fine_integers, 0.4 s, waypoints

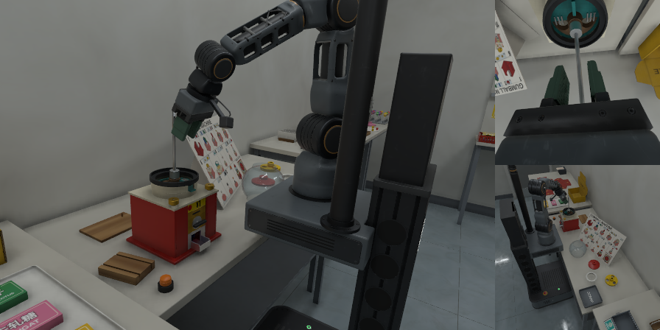R 319 270 308, 45 4 -89, -9 100 -1, 30. Base. Camera -221 855 464, 50 -82 -29, -85 -53 5
31930,27036,30823,-1261,26748,210,3021,0,0,0

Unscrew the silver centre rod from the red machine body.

33553,27212,32980,-1407,29758,15,3021,-9,0,5
